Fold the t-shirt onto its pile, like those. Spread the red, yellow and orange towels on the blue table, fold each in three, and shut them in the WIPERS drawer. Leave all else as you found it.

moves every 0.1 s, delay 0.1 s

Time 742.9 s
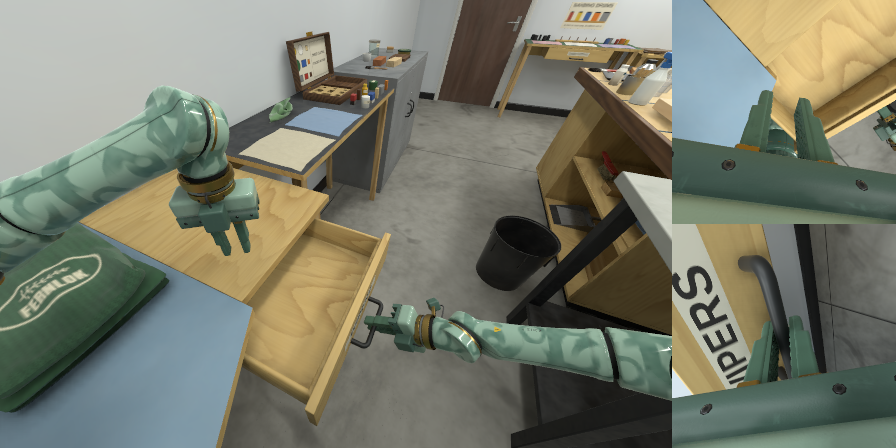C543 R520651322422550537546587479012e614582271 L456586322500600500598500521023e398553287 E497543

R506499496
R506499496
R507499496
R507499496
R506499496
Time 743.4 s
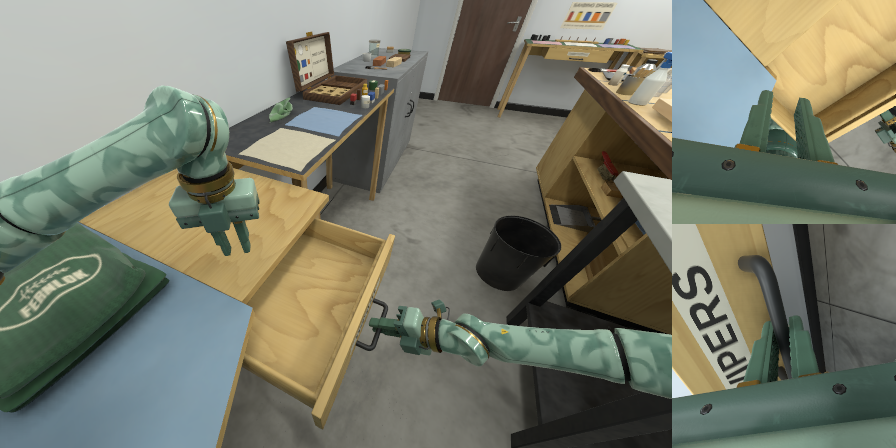C543 R523651321422550537546587479012e616580271 L456586322500600500598500521023e398553287 E497543

R506499496
R506499496
R506499496
R506499496
R507499496
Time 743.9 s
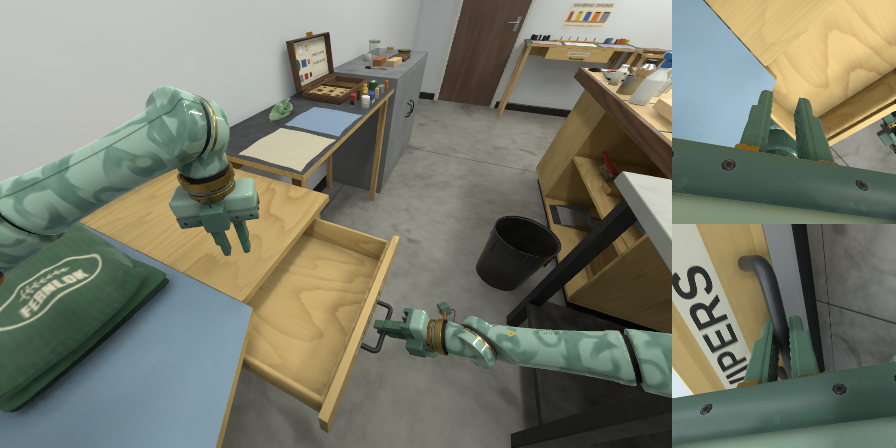C543 R526651319422550537546587479012e618579270 L456586322500600500598500521023e398553287 E497543

R507499496
R506499496
R506499496
R506499496
R506499496
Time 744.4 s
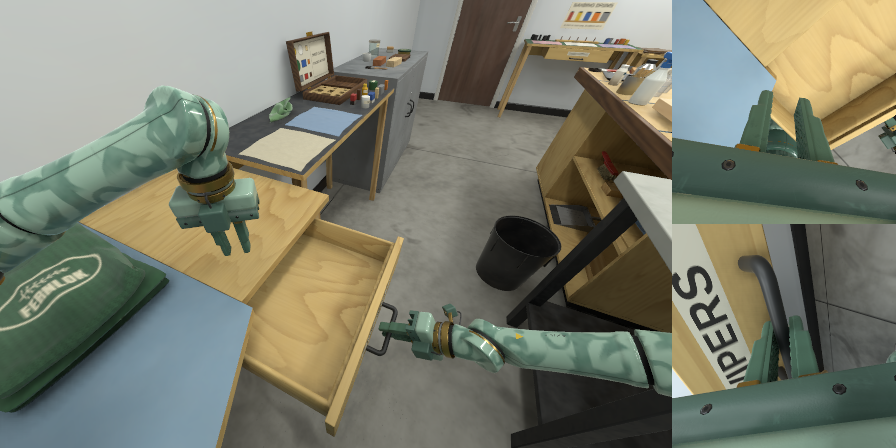C543 R529651318422550537546587479012e619577269 L456586322500600500598500521023e398553287 E497543

R506499496
R506499496
R506499496500500500500
R507499496
R507499496
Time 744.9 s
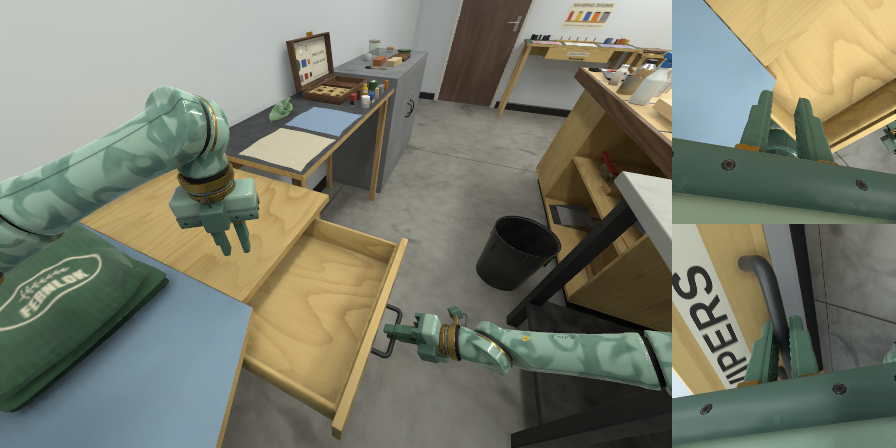C543 R531651317422550537546587479012e621575269 L456586322500600500598500521023e398553287 E497543

R506499496
R506499496
R506499496
R506499496
R507499496
